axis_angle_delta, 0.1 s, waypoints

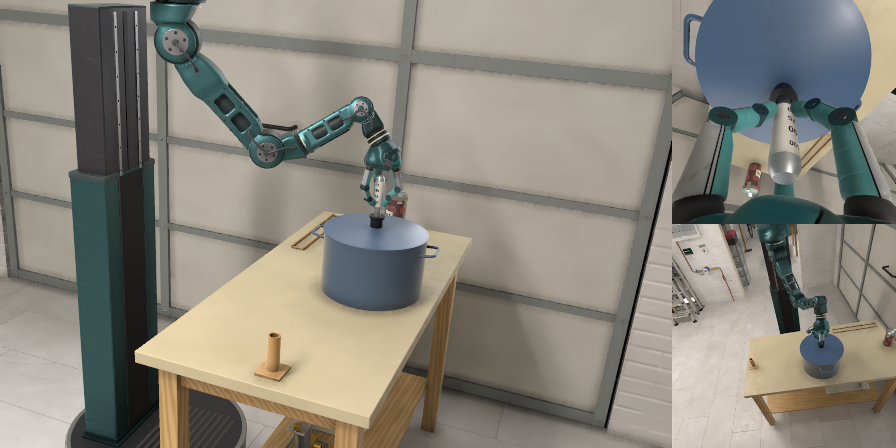R 578 166 258, 0 0 -100, -99 13 0, 18, tips 0 -17 151, 15 9 151, -15 9 151. Base. Camera 957 -1524 793, -26 91 -33, 95 30 7

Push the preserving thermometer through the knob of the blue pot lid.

position: 0.0 0.0 -1.8; rotation: 0.03 -0.77 -0.63 0.4; gripper: 0.4; thumb: 0.0 1.3 -0.7; index: -1.6 -1.0 -0.9; middle: 1.7 -1.2 -1.1
base: 0.0 0.0 0.0
